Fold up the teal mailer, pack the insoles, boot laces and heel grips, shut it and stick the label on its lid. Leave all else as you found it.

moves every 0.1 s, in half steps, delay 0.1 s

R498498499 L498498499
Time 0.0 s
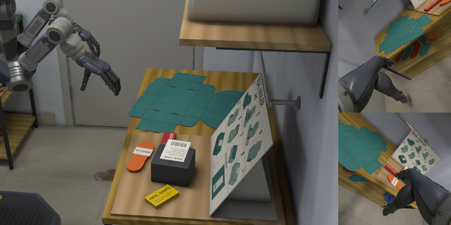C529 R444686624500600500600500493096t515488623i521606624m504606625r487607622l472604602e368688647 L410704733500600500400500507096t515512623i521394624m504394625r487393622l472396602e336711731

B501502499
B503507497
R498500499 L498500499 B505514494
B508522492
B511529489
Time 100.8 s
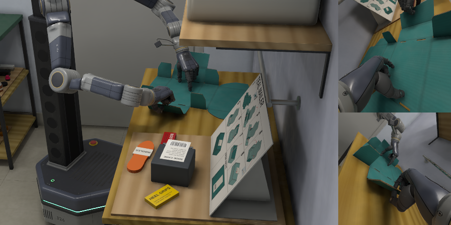C529 R498729667537588530544456578000t518535605i519551606m506544571r490540563l479539557e405700665 L518735729500600500453500588052t515499625i515407625m506457574r490459566l478461559e493684830

R509454527484500510500m500500497r500500497l500500498
R513438540478500513500m500500497r500500497l500500498
R517440551476500512500 Lt504497500
R520448557476502512500i502490493m500500497r500501497l500501498e524476479
R521458564475502514500
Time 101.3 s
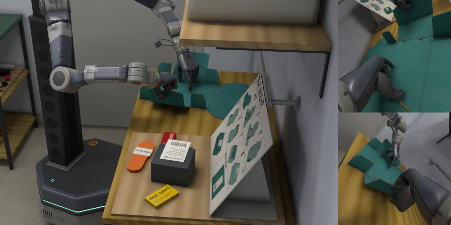C529 R501716677528595514547474584000t518535605i519550607m507544566r490540559l479540553e408696662 L518735729500600500453500588052t515499624i515407625m506457574r490459566l478461559e493684830

R522468572476500512500 Li500499500
R523478579478500513500m500501498r499501499l500501499 Lt503497500
R518486558484500510500t501504498i501495496m500500499r500501500
R507494521t501500500i500499500m500500501r500500501l500500501
R495500484505502498500t500498500i500501500r500499501l500499501
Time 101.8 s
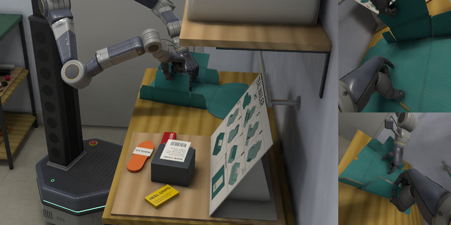C529 R506710693517598495548496588000t517535606i520550608m507544563r490541557l478541551e419690660 L518735729500600499453501588052t515499624i515407625m506457574r490459566l478461559e492684830

R486502457512502495500t500497500i500503500r500499500
R484494452510500494500t500496500i500504500
R487478455t500492501i499512500m500500502r500500502l501500501 Lt503497501i499500500
R493460479501502503500t499485500i497519500m500499505r500500504l500500503e504476479 L496504503
R502446514501506507500t497483506i496524502m500500506r500499504l500499503e522468479 L496476503
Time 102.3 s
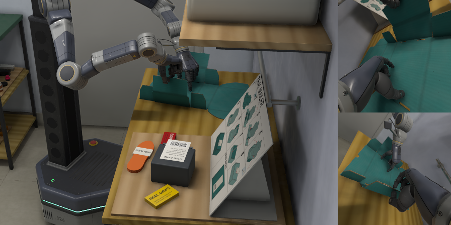C529 R503707683521598501549489586008t517528606i519559608m506544566r490540558l478540553e414690658 L518735730500600500453500588052t515498624i515407625m506457574r490459566l478461559e493684830

R507452539502512510500t498483514i497526514m500500506r500500506 L497448501t502498501i500501500
R508472551504520511500t498480517i498520517m500500504l501498503 L496436503t498501500
R506490555505524512500t500486512i499511512m500500503l501499503 L489444508500506500500t497492500i501509500
R506500555505526512500t501493504i500505504r500500502 L479456516500520500500t497491499i500513500e508470520
R507502553505526512500t500499501i500502501l500500502 L475464523500530500500t498490499i500513500e505468530
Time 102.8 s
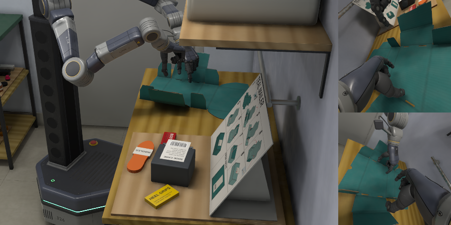C529 R505699694511599502563492577051t515501624i515590625m506543574r490540565l479538558e421687658 L517722731500600500456500590044t516493625i515412625m506457574r490459566l478461559e496678833

R509504554506526510500t501500500 L473468527500534500500t499491500i500512500e502472532
R505504543504520506500t499500500 L470470528500534500500t500490500i500512500
R501500521501510503500l500501501 L469470531500534500500t500491500i500507500
L466474537500534500500t500492500i500505500
L462478539499532502500t500498500i500503500
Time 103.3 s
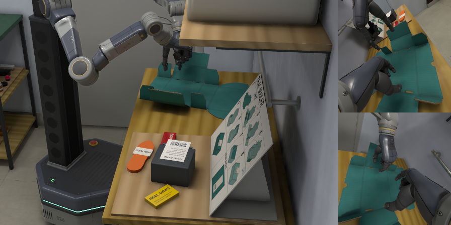C529 R507699704504600503576495565052t515502624i515593625m506544574r490540566l478539559e424688660 L509714739501600500487500599021t515478624i515429625m507457574r490459566l478461559e494672841

L461480541499532502500t500497500
L461482541500534500500t501496499i501506499
L461482541502534501500t500498500i500501500e489486526
L461480541502532501500t501494499i501507499m500500499r500500499e490484524
L470484532500524500500t500501500i500498500m499500500r500501500
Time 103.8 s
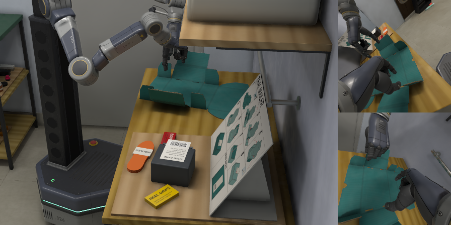C529 R507699704504600503576495565052t515502624i515592625m506544574r490540566l478539560e424688660 L499708750500600500518500598014t515474624i515433625m507457574r490459566l478461559e490670850

L486492515500512500500
Li499496501m500500501r500500501
hold
hold
Rt500499500i500501500m500500501
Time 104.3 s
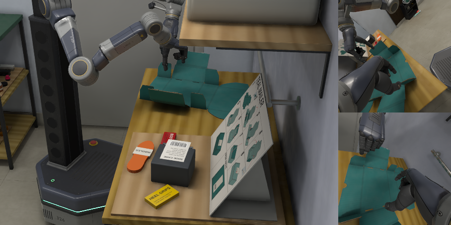C529 R507699704504600503576495565052t515502624i515592625m506544574r490540566l478539560e424688660 L496707753500600500526500596016t515475624i515431626m506457574r490460566l478461559e489669851

Rt500496500i502504500m499501512 L497500501
Rt500492500i505509500m498513534
Rt500489499i506511499m499544547
Rt500490499i507509499m501558538
Rm502549518
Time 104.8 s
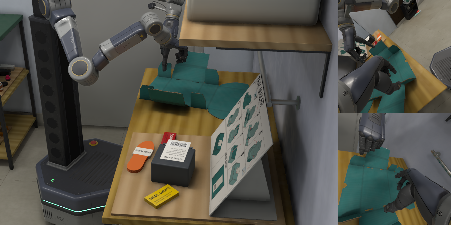C529 R507699704504600503576495565087t515490624i521604625m505579623r490540566l478539560e424688660 L496707753500600500526500597016t515475624i515431626m506457574r490460566l478461559e489669851

Rm501526502
Rm500510499
hold
hold
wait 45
R501532516499490502500t500503501i500499500m500497500 L490532502
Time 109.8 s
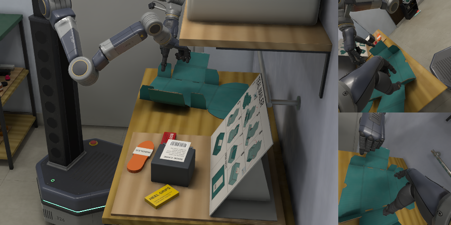C529 R507699704504600503576495565096t515488623i524604625m506606625r490540566l478539560e424688660 L496707753500600500526500597016t515475624i515431626m506457574r490460566l478461559e489670851

R504564533498480504500 L485566504
R504576538496478504500i500499500m500497500 L487580503e474536503
R504574536495478502500 L495574502
R504576529496482503500 L497544501
R501578521499488502500e496516516
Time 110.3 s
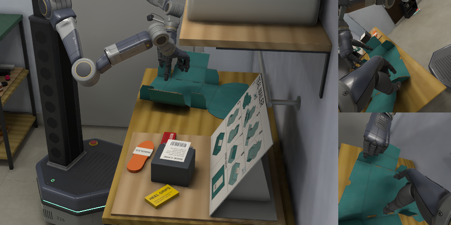C529 R508717712501600501563499577095t515491624i523598627m506603625r490540566l478539560e425693666 L494724754500600500526500597016t515475624i515431626m506457574r490460566l478461559e483678852

R499578511500494500500 L497500501
R496576503
R497560501
R498538499 L498498499
R496520498i500505498
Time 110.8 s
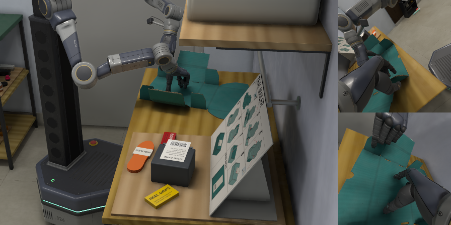C529 R508735714500600501560499580095t515491624i523598627m506603625r490540566l478539560e422697670 L494725754500600500526500597016t515475624i515431626m506457574r490460566l478461559e483678852

R496520498496500503500i500507498 Lt500496501i500507500
R498518499t501501500m500501501
Ri500507498m500501502 Lt500496500i501507499
Ri500507497 Lt500495500i501507500
Lt500495500i501506500
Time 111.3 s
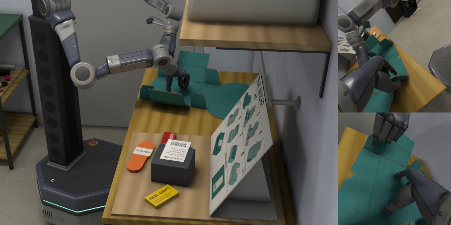C529 R509735714502600501560498580096t515490623i524603625m507603624r490540566l478539560e422697670 L494725753500600500526500597008t515471625i516438625m506457574r490460566l478461559e483678852

Ri501500500m499501502 Lt500495500
Ri500499500 Lt500495500i501507500
Rt500503501 Lt500495500
Rm499502502 Lt500495500i501506499
Ri500503499m498502502 Lt500494500
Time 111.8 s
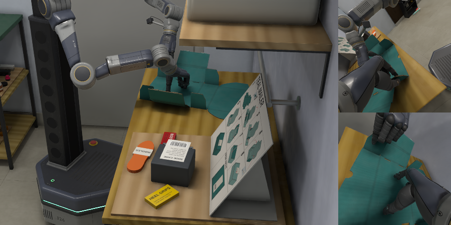C529 R509735714503600502560497580096t515489623i523600626m507602625r490540566l478539560e422698670 L494724753500600500526500597000t515464625i517447626m506457574r490460566l478461559e483678852

Rt500504501m498503502 L505494494t500495498i501506498r500500499
L515486483t501486495i502512496m500500497r500500497l501499498
L525484477t502479491i503519492
Ri500502499 L533484479t502476490i503520491m500500497r500500497l501499497
Rt500504500 L539486484t502474490i503521490m500500497r500500497
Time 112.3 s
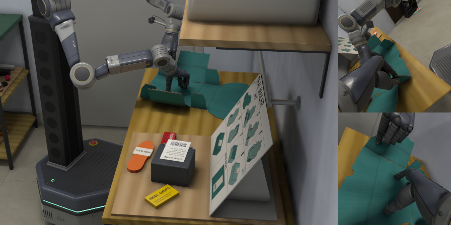C529 R509735714503600502560497580096t515491624i523601626m506603626r490540566l478539560e421698670 L497722751500600500526500596000t516463625i518451625m506457572r490460564l479461558e486677849

Rt500503500 L541490485t502475490m500500497r500500497l500500498
Rt500503500m501501500 L541494485m500500497r500500497l500500498
Ri501504499 L543502486m500500497r500500497l500500498e519490480
Rt500503501m502500500 L543512486
Ri501504499m503499501 L542520488m500500497r500499497l500499498
